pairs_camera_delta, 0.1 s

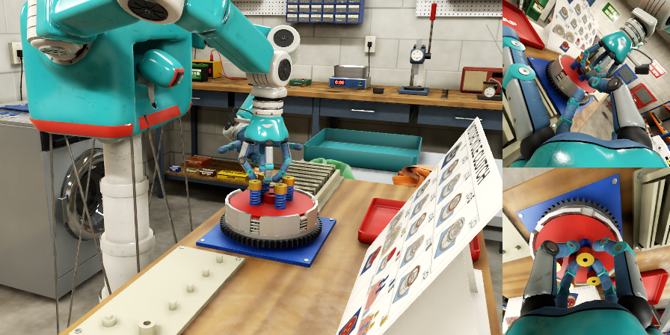R 27 18 961, -3 96 27, 99 -1 12, 29, tips 0 -22 123, 22 0 123, 0 21 123, -21 0 123. L 24 -41 1095, 27 26 -93, 3 -96 -26, 12, tips 0 13 123, 96 0 109, 0 -13 123, -93 0 111. Base. Camera 1242, 2 -96 -28

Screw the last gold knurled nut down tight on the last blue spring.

R: position x=-1 y=-1 z=+1 rotation rx=+0.1 ry=-5.3 rz=-1.5 grip=-8 thumb thumb_x=+0 thumb_y=+4 thumb_z=+0 index index_x=-6 index_y=+0 index_z=+0 middle middle_x=+0 middle_y=-5 middle_z=+0 ring ring_x=+5 ring_y=+0 ring_z=+0 | L: position x=-1 y=-1 z=+0 rotation rx=+0.0 ry=+0.0 rz=+0.0 grip=-1 thumb thumb_x=+0 thumb_y=+0 thumb_z=+0 index index_x=+0 index_y=+0 index_z=+0 middle middle_x=+0 middle_y=+0 middle_z=+0 ring ring_x=-3 ring_y=+0 ring_z=-3 | base forward=+0 left=+0 turn_left=+0.0
